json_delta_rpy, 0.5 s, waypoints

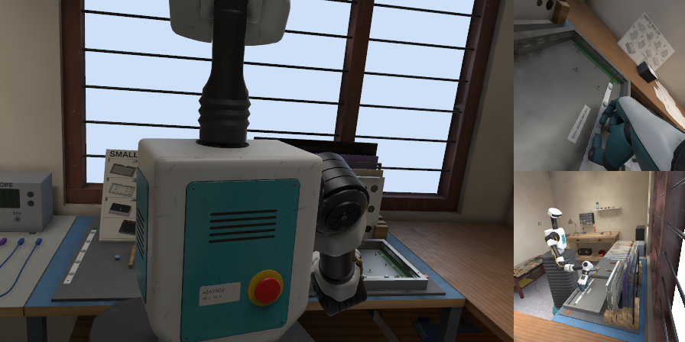R 429 -543 834, -6 1 -100, -24 -97 0, 12, tips 18 28 106, 18 66 108, 7 44 74, -10 42 64, -22 41 58. Base. Camera -534 182 1433, 89 -39 -25, -38 -92 8

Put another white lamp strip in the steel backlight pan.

{"arm": {"position": {"x": 12.7, "y": -15.9, "z": 67.2}, "rotation": {"roll": -0.3, "pitch": -1.7, "yaw": 4.8}, "thumb": {"thumb_x": -0.1, "thumb_y": 0.1, "thumb_z": 0.0}, "index": {"index_x": 0.0, "index_y": 0.0, "index_z": -0.1}, "middle": {"middle_x": 0.0, "middle_y": -0.6, "middle_z": -0.2}, "ring": {"ring_x": 0.0, "ring_y": -0.5, "ring_z": 0.6}, "little": {"little_x": 0.5, "little_y": -1.8, "little_z": 2.0}}}
